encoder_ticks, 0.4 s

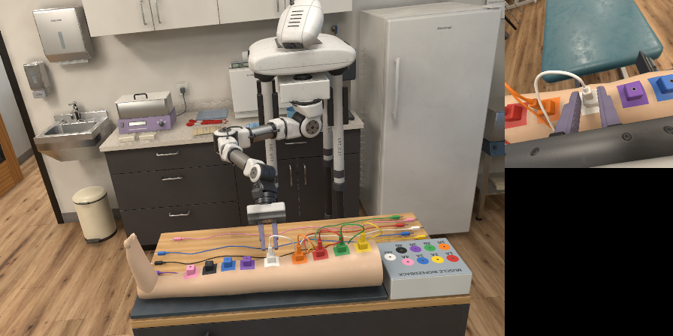R joints 71 92 -89 98 -116 48 38, 898 -190 1018, 76 1 -65, 1 -100 -1, 25. Torso joints 665. Base. Camera 1872 -174 1712, -91 -4 -42, 0 100 -9
2852,3092,1034,3166,731,2589,2484,25,665,0,0,2048

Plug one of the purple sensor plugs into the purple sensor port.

2895,3115,1056,3223,753,2612,2486,25,665,0,0,2048
